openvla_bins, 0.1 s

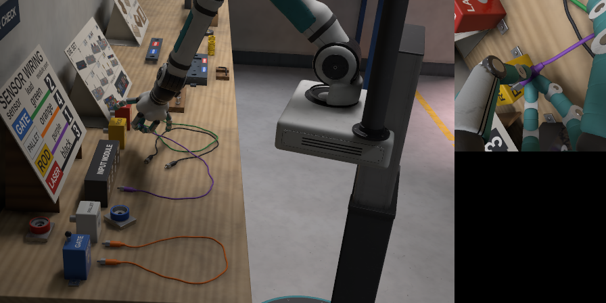R -272 -84 1915, -46 50 73, -12 78 -61, 7, tips 0 -12 143, 89 -29 145, 6 9 145, -6 11 144, -89 -29 145. Base. Camera 902, 7 -89 -46

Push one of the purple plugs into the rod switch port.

126 135 133 128 128 127 0 128 128 128 128 128 128 129 127 127 128 128 128 128 128 128 128 128 128
